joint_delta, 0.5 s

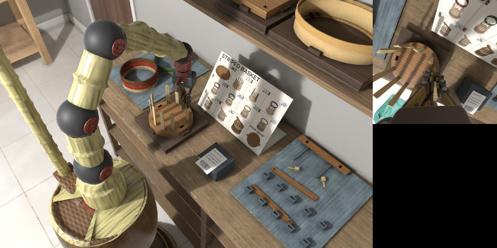R joints -8 4 29 100 -2 46 -14, 536 69 173, 1 -2 -100, 41 -91 3, 4. Torso joints 205. Base. Camera -149 -652 1223, 44 47 -77, 70 -71 -3

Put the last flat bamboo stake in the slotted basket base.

R500501500500499501501516
